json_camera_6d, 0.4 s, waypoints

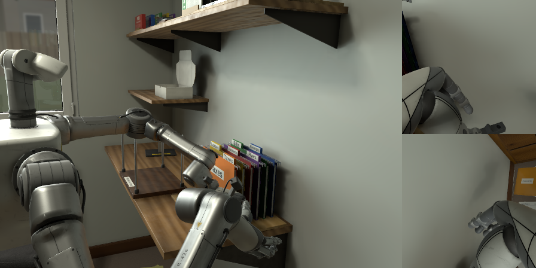R 154 228 858, 45 -1 89, 54 80 -26, 104, tips 9 -10 133, 25 112 135, 7 113 135, -11 113 131. L 137 311 1156, 26 92 -28, -92 14 -37, 13, tips 15 -30 134, 17 -71 135, 7 -47 80, -11 -43 71. Base. Camera 619, 2 -98 -22
{"right": {"position": [0.154, 0.228, 0.858], "rotation": [0.713, -0.599, -0.365, 0.539, 0.801, -0.261], "gripper": 0.104, "thumb": [0.009, -0.010, 0.133], "index": [0.025, 0.112, 0.135], "middle": [0.007, 0.113, 0.135], "ring": [-0.011, 0.113, 0.131]}, "left": {"position": [0.137, 0.311, 1.156], "rotation": [0.303, -0.353, -0.885, -0.918, 0.141, -0.371], "gripper": 0.013, "thumb": [0.015, -0.030, 0.134], "index": [0.017, -0.071, 0.135], "middle": [0.007, -0.047, 0.080], "ring": [-0.011, -0.043, 0.071]}, "base": [0.000, 0.000, 0.000]}

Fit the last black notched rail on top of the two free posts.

{"right": {"position": [0.154, 0.228, 0.859], "rotation": [0.713, -0.599, -0.365, 0.540, 0.800, -0.261], "gripper": 0.104, "thumb": [0.009, -0.010, 0.133], "index": [0.025, 0.112, 0.135], "middle": [0.007, 0.113, 0.135], "ring": [-0.011, 0.113, 0.131]}, "left": {"position": [0.136, 0.346, 1.163], "rotation": [0.312, -0.353, -0.882, -0.915, 0.141, -0.379], "gripper": 0.011, "thumb": [0.016, -0.032, 0.134], "index": [0.016, -0.068, 0.135], "middle": [0.007, -0.047, 0.080], "ring": [-0.011, -0.043, 0.071]}, "base": [0.000, 0.000, 0.000]}
